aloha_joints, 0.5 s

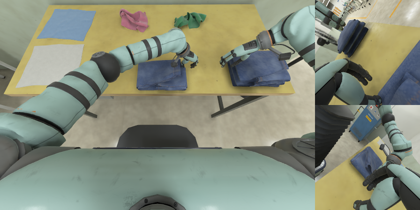R joints 40 75 -29 92 146 -93 -45, 458 -328 925, 0 8 -100, 1 100 8, 32, tips 13 17 104, 18 62 106, 3 62 106. L joints 78 5 -64 55 93 -57 -22, 523 -172 835, 17 -1 -99, 0 100 -1, 33, tips 13 -16 104, 18 -62 105, 3 -62 105. Torso joints 231. Base. Head 0 63. Camera 125 -3 1326, 32 0 -95, 0 -100 0
[1.355, 0.093, -1.122, 0.960, 1.617, -1.000, -0.377, 0.41, 0.013, -0.016, 0.104, 0.018, -0.062, 0.105, 0.003, -0.062, 0.105, 0.698, 1.311, -0.510, 1.602, 2.556, -1.620, -0.792, 0.40, 0.013, 0.017, 0.104, 0.018, 0.062, 0.106, 0.003, 0.062, 0.106, 0.231, 0.000, 0.000, 0.000, -0.001, 1.100]

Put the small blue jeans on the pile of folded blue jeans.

[1.345, 0.080, -1.105, 0.944, 1.623, -0.976, -0.417, 0.41, 0.013, -0.017, 0.104, 0.018, -0.062, 0.105, 0.003, -0.062, 0.105, 0.698, 1.311, -0.510, 1.602, 2.556, -1.620, -0.792, 0.40, 0.013, 0.017, 0.104, 0.018, 0.061, 0.105, 0.003, 0.062, 0.105, 0.231, 0.000, 0.000, 0.000, -0.002, 1.099]
